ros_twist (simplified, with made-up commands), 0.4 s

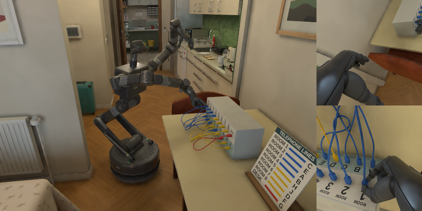R 739 -53 927, 99 -5 -11, -11 -6 -99, 2, tips 18 36 123, 16 61 125, 6 45 62, -10 43 56, -22 42 51. L 400 301 1265, 0 0 -100, -100 0 0, 96, tips 15 12 123, 21 -106 124, 4 -106 125, -13 -107 122, -28 -104 102. Base. Camera 1207 -1426 1557, -49 77 -40, 85 53 -2

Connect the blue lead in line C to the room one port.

right_twist: {linear: {x: 0.000, y: 0.000, z: 0.000}, angular: {x: 0.00, y: 0.00, z: 0.00}}
right_gripper: {position: 0.013}
right_thumb: {thumb_x: -0.006, thumb_y: -0.021, thumb_z: 0.002}
right_index: {index_x: 0.000, index_y: 0.019, index_z: 0.001}
right_middle: {middle_x: 0.000, middle_y: -0.002, middle_z: 0.017}
right_ring: {ring_x: 0.000, ring_y: -0.004, ring_z: 0.011}
right_little: {little_x: -0.001, little_y: -0.002, little_z: 0.009}
left_twist: {linear: {x: 0.000, y: 0.000, z: 0.000}, angular: {x: 0.00, y: 0.00, z: 0.00}}
left_gripper: {position: 0.096}
left_thumb: {thumb_x: 0.000, thumb_y: 0.000, thumb_z: 0.000}
left_index: {index_x: 0.000, index_y: 0.000, index_z: 0.000}
left_middle: {middle_x: 0.000, middle_y: 0.000, middle_z: 0.000}
left_ring: {ring_x: 0.000, ring_y: 0.000, ring_z: 0.000}
left_little: {little_x: 0.000, little_y: 0.000, little_z: 0.000}
cmd_vel: {linear: {x: -0.001, y: 0.000}, angular: {z: -0.002}}
